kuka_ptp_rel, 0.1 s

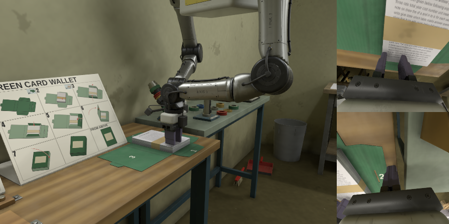R joints -34 20 -34 110 -5 -72 103, 88 -152 36, 0 0 -100, -88 -47 0, 0. L joints 4 17 -65 96 11 -83 -2, 226 36 45, 0 0 -100, -91 -41 0, 30. Torso joints 636. Base. Camera 737 812 363, -52 -82 -23, -85 53 1

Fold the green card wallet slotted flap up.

R: PTP_REL {A1 0.66, A2 -0.34, A3 -0.33, A4 -2.00, A5 -0.02, A6 1.28, A7 0.23}
R: GRIP(0.2)
L: PTP_REL {A1 -0.03, A2 -0.06, A3 -0.03, A4 -0.96, A5 -0.03, A6 0.90, A7 -0.15}
SET_torso({t1 1.1})
